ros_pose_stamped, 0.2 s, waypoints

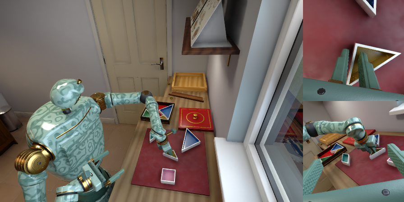R 398 -103 258, 40 91 -7, 89 -41 -20, 110. L 571 210 33, 27 20 -94, 59 -80 0, 17. Base. Camera 778 -472 903, -34 76 -56, 93 36 -7
right_pose: {position: {x: 0.3982, y: -0.1027, z: 0.2585}, orientation: {x: -0.650, y: -0.336, z: -0.530, w: 0.429}}
right_gripper: {position: 0.1100}
left_pose: {position: {x: 0.5710, y: 0.2099, z: 0.0329}, orientation: {x: -0.936, y: -0.308, z: -0.164, w: 0.053}}
left_gripper: {position: 0.0173}
base: {forward: 0.0000, left: 0.0000, turn_left: 0.000}

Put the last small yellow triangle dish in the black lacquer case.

right_pose: {position: {x: 0.3981, y: -0.1024, z: 0.2585}, orientation: {x: -0.649, y: -0.336, z: -0.530, w: 0.429}}
left_pose: {position: {x: 0.5710, y: 0.2108, z: 0.0333}, orientation: {x: -0.935, y: -0.308, z: -0.165, w: 0.053}}
left_gripper: {position: 0.0003}
base: {forward: 0.0002, left: 0.0000, turn_left: 0.000}
